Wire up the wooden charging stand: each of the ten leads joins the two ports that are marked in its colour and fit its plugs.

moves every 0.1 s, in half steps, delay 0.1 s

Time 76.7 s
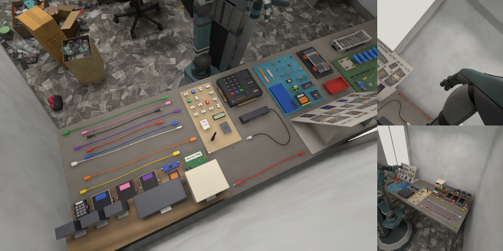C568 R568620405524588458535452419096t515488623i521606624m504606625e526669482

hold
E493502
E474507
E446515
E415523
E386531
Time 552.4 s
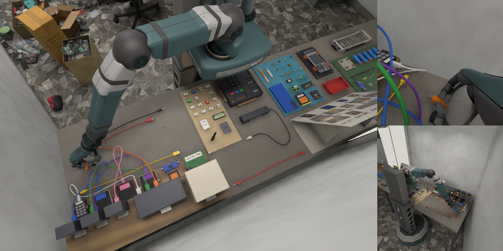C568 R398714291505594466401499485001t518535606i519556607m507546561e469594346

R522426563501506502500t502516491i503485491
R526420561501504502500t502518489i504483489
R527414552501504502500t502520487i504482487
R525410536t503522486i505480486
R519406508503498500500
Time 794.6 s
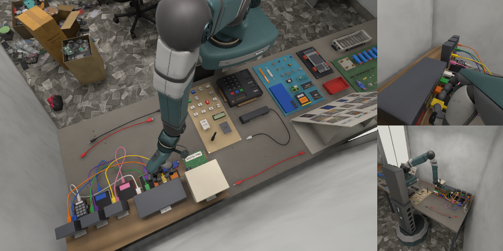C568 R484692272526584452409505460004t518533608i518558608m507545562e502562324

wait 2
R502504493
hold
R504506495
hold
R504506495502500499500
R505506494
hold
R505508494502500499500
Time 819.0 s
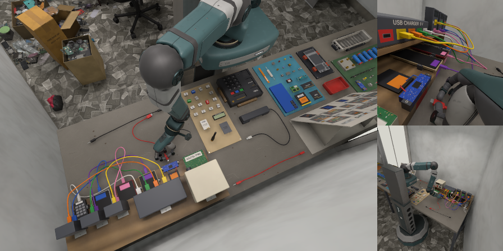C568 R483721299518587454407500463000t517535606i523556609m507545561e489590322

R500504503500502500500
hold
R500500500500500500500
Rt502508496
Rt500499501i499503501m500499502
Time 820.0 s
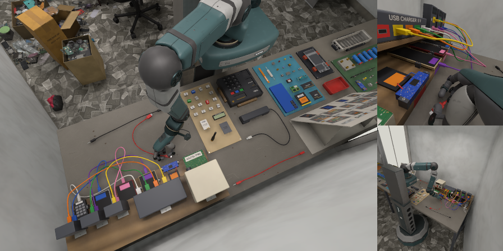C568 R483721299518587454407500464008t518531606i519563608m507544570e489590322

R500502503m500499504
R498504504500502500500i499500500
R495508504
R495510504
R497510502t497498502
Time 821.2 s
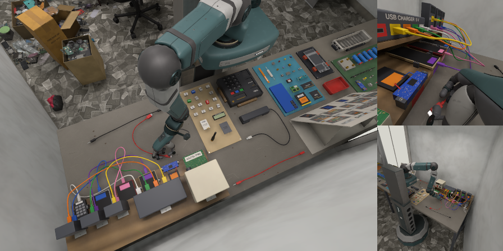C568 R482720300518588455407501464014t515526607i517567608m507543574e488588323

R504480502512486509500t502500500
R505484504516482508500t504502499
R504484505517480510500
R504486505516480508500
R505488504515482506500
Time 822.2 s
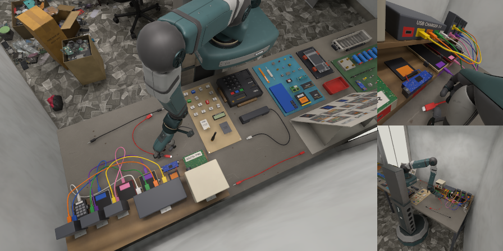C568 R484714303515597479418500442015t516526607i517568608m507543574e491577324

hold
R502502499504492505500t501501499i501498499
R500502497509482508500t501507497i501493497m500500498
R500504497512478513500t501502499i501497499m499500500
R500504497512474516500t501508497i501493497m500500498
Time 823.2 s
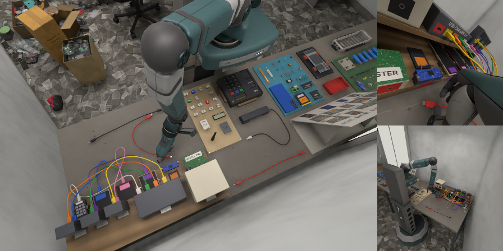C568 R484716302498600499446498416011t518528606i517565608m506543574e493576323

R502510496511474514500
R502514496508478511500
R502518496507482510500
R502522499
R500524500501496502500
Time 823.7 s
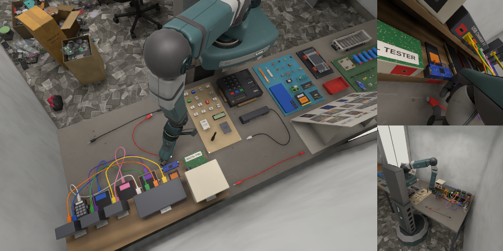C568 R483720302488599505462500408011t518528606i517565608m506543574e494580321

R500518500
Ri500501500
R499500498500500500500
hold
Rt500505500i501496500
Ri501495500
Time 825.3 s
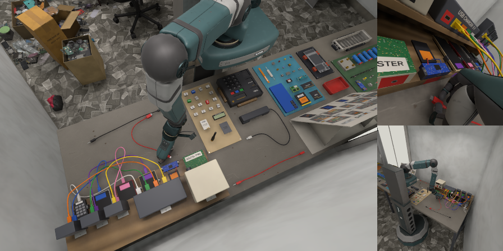C568 R484722302505600496437500422002t518534606i519557608m507543571e492582322

R498502504486528485500m500500497
R498502504485528486500t500504498i500496498m500500497
R500502503485526486500m500500497
R500502503485526486500
R500502503483526488500
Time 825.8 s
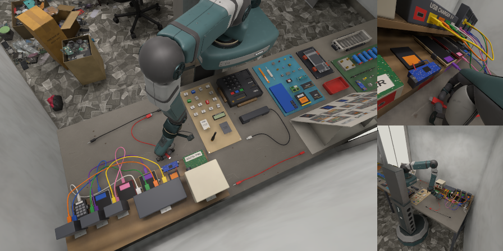C568 R484722302515597480419500441001t518534606i518557608m507543566e490585322

R499502506482526489500t500503499m500501498
R499502506479526488500
R500502503479526488500
R500504503477524490500
R500504503476522491500
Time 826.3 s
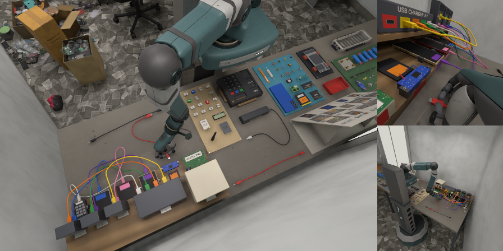C568 R484722302518589457407500462002t518534606i518557608m507544564e488591322

R500502503477520492500
R498504501477518492500
R498506501481514494500
R500504503494504499500
R500504500511492504500
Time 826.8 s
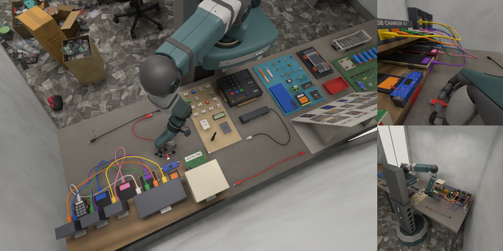C568 R484722302515580441403500475002t518534607i518557608m507544564e488598322

R500504500519486506500
R500504500519484506500
R500504500512490503500
hold
hold
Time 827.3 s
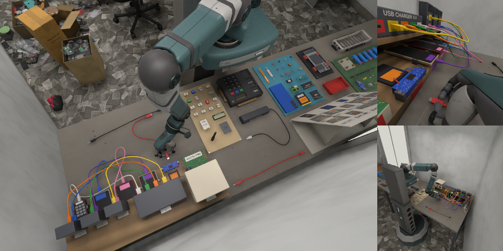C568 R483723302517586453406500466002t519534606i519557607m507544564e488593322

R502478493498498501500t499506497i501495497m500500501
R504456485494498502500t500513493i503488493m500500502
R507460472488498504500t502520488i504482488m500500501
R509476466488496504500t503523485i505480485m500500499
R506490475492496503500i505479485
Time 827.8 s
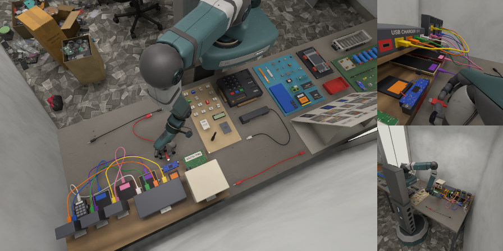C568 R484715297516583447406496465002t518534607i519557608m507544565e491588321

Rm500501498
R500500500
Rt502524484
hold
hold
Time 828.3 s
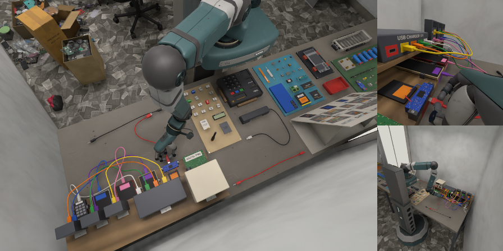C568 R485715296516583446407495464002t519534607i519556608m507545563e491589321

R500498497509496498500
R500496497516494498500
R501498494512494499500
R501500494
R501500494502498499500
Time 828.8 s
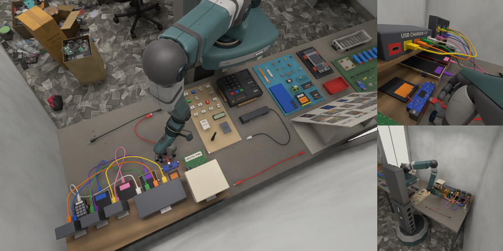C568 R485715295519587453408499461002t519534607i519556608m507545563e492584321

R502500493
hold
hold
hold
hold
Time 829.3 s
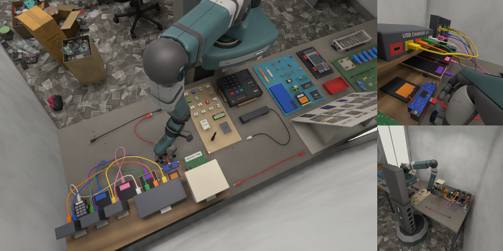C568 R485715294519587454408499460002t518535607i518557609m507545563e492584321

R500498497
R500496497
hold
R503498498
R503498498
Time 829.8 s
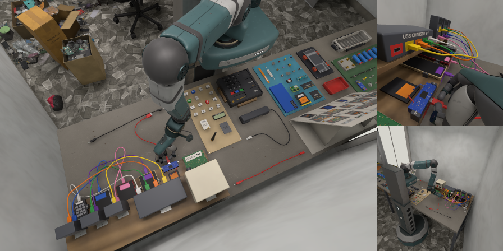C568 R486714294519587454408499460001t517535607i518557609m507545563e493584321

hold
hold
R500500497t503523484i505478483m500500499
R499500498
hold
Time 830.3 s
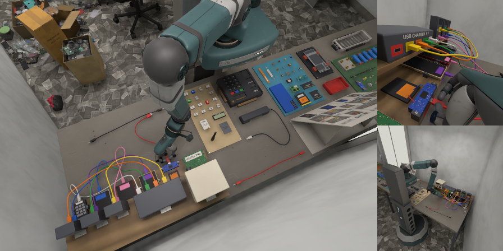C568 R485714294519587454408499460001t517535607i519557609m507545563e493583321

hold
R500500497
R501500494
hold
hold
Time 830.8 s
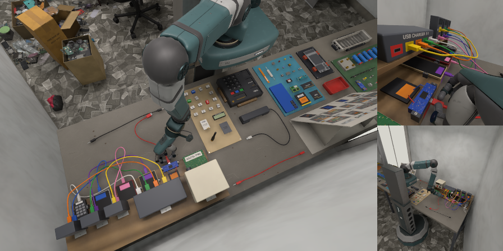C568 R485714294519587454408499460001t517535607i519557609m507545562e493583321

hold
R503502498
hold
R503502498
R503502498
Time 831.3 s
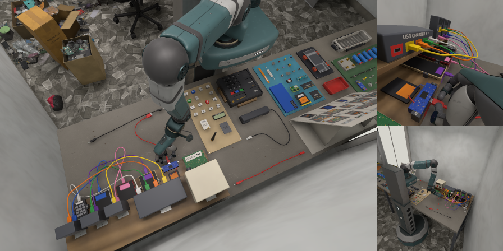C568 R485714294519586454408499460001t517535607i519557609m507545562e493584321

hold
hold
hold
R503498498501498502500
R504496499
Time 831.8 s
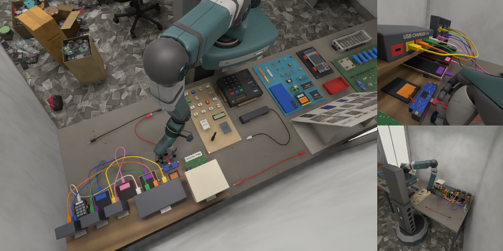C568 R486714294519587454408499460001t516535607i519557609m507545562e493583321

R504496499
R506496498
R503498498
R502502496
R501504494
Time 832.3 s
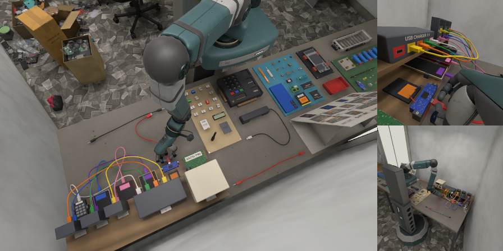C568 R486713294519587454409499459001t517534608i519556608m507545562e493583321

hold
hold
hold
R495504506498502501500
R490510517500504500500
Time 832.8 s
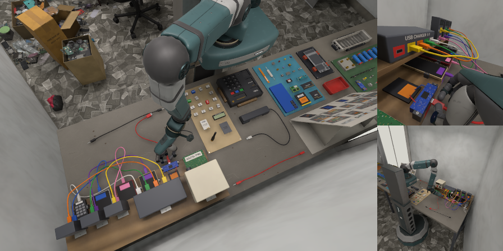C568 R486714295519587454408499460001t516534609i519554606m507545562e493583321

R491522524502506499500t505525481i504482487
R494530525500506500500t502515491i499499507
R497530520500504500500t502514493i498502511m500499502
R500524513500504500500t502512494i498503511m500499503
Rt501503499i498511512m500499505
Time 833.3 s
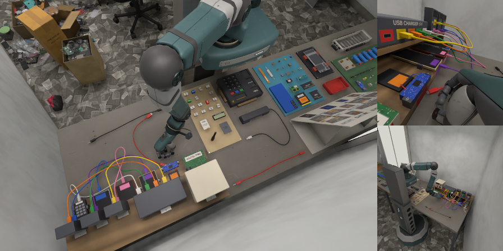C568 R485721300518587453407500464000t516540609i521540597m507544564e489591321

Rm500499507
R498500501m500499507
R500500500500500500500i498509509m500500506
hold
Rt502504496
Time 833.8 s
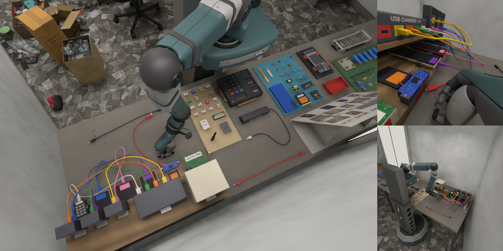C568 R484721300518586453407500464000t516539610i521543600m507544573e489591321

Rm500500501
hold
hold
hold
hold
hold
hold
Rm499500501
hold
hold
hold
hold
hold
hold
hold
hold
hold
hold
hold
hold
hold
hold
hold
hold
hold
hold
hold
hold
hold
hold
Ri499508508
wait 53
R490492483507494502500t502503496i499508507
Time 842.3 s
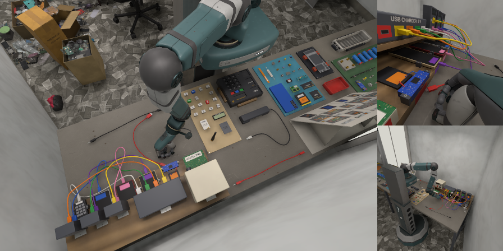C568 R484721300518586453407500464000t516539610i521543599m506543574e489591321

R482486469512488506500t501497498i498514509
R486490475508490504500t501489498i498522509
Rt500486498i497522508m501500500
Rt501488499i498517503
R500498500500500500500i498508500
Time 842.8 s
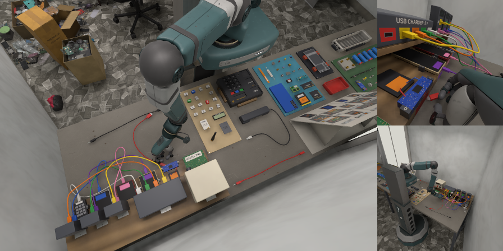C568 R482719296518589459409499459010t517529608i519564608m506543574e490587322

Rt500498498
R498500497
R491500482507494502500
R484502469511488504500
R489512476508490504500
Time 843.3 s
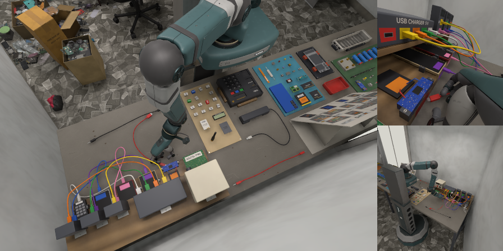C568 R480719293518591462410500456017t517525606i517569608m507543574e491585322

R497522490504496502500
R502516506504496502500
R505506516508492504500
R508500521513486508500
R508498521517480510500
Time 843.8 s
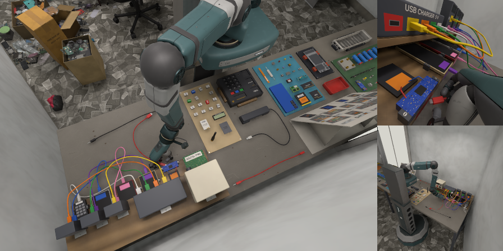C568 R480723294518594470414500449017t517525606i517569608m507543574e490586321

R508498521520474513500
R511500522518472514500
R510500520515474514500
R508500517514478512500
R504500509508486507500
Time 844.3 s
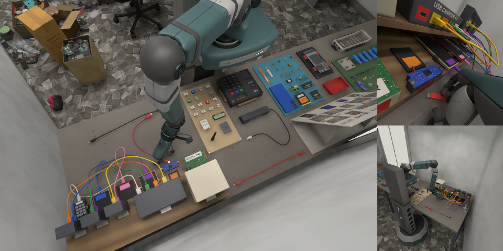C568 R482723300510599489428500431017t517525606i517569608m507543574e491583322

hold
hold
hold
hold
R502498489506488505500t501505500i500495500
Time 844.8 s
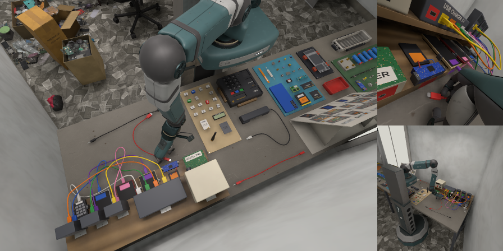C568 R483723301509599491431500428017t517525606i517569608m507543574e491583322

R503498480510476510500
R502500486506482508500i501495500
R501500494i500495500
Rt500501500i501495500
R500500500500500500500t500497500i501495500
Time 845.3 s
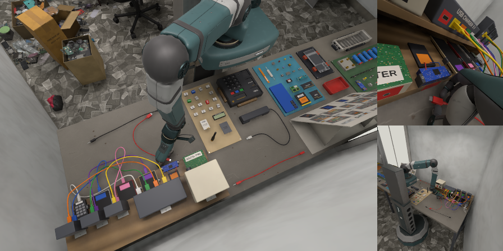C568 R483723298504600497439500420008t518530606i518563608m507543574e493582321

R500500500t500496500i501495500
Ri501495500
Ri500495500
Ri500495500
Ri500495500
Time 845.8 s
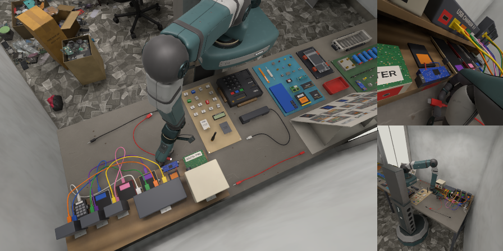C568 R483723298504600497439500420008t517526606i519556608m507543574e493582321

R500500500499502498500t500502500i500499499
R500500503495512494500t500505499i501498498m500500497
R499500506490522490500
R500500507486528485500t500504499i500497499m500500497
R500502507485530484500i500496499m500500497
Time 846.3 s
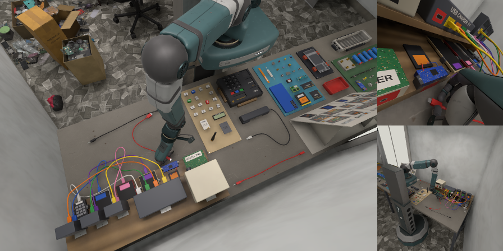C568 R483722299509599491431500428004t518530606i519554607m507543572e492583321

R499502508484530485500t500502499m500500497
R499502508482528486500m500500497
R499502508480528487500m500500497
R502504509479528488500
R502504509479526488500m500500497
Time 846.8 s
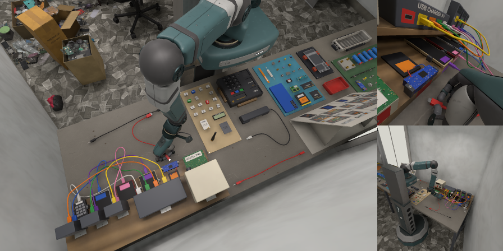C568 R483722300517594471414500449003t518530606i519554608m507544568e490588322

R500504510477526490500
R500502510474526489500
R500504510474524489500
R502504509474520492500
R502504509479516496500
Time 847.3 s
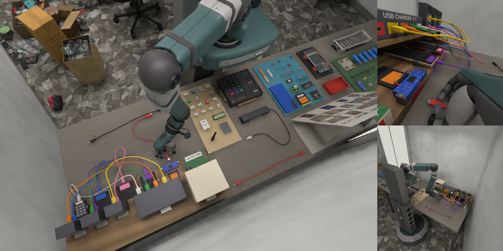C568 R483723301516583447404500471003t518530606i519554608m507544565e488596322

R501504504496504498500
R500506500512492503500
R500506500519486506500m500501499
R500506500519486506500
R500506500512490503500
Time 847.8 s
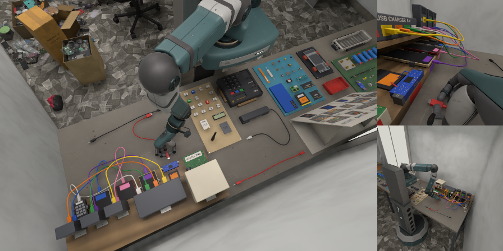C568 R483723302517585449405500469004t519530606i519553608m507544565e488594322

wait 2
Rt498504498i501494497m500500501
R503506500t499512495i503488493
Rt500519490i504482487
Rt500521487i505479484m500500499
Ri505478482
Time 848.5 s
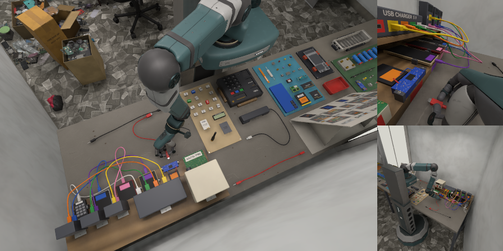C568 R483723302517586453406500466002t519532607i519554609m507545565e488593322

Ri505478483
R502504499t500520486m500500499
R502484493501498502500
R502462486501496502500
R502458476501494502500i505477481
R501472472501494502500
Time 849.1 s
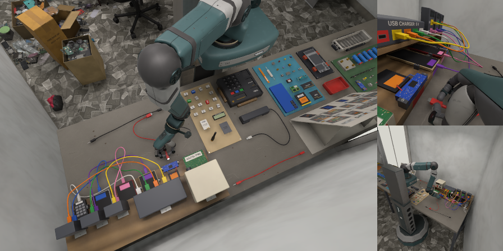C568 R484717299518587454407500464002t519533608i519554610m507545563e490586322

R501486474500496500500
R502496483500496500500
hold
hold
hold
